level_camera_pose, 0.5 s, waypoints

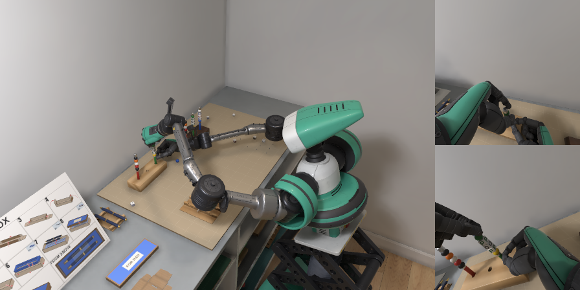R -257 1017 1320, -71 38 -60, -65 -1 76, 0, tips 14 43 122, 17 49 123, 7 45 63, -10 43 56, -22 42 51. L -262 918 1310, -1 86 51, 100 -2 4, 6, tips 14 -31 124, 16 -59 126, 6 -45 63, -10 -43 56, -22 -42 51. Base. Camera 1092, 0 58 81, 100 -1 0
R436754580429538440435499576000t500500500i500500500m500500500r500500500l500500500 L435730577499586551600498504006t500500500i500500500m500500500r500500500l500500500 B500500500

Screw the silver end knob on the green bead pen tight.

Rt500498503i499507503m500499511r500497510l501497509 L435730578470591527565499576009t500501500i500495499m500500504r500501504l500500501
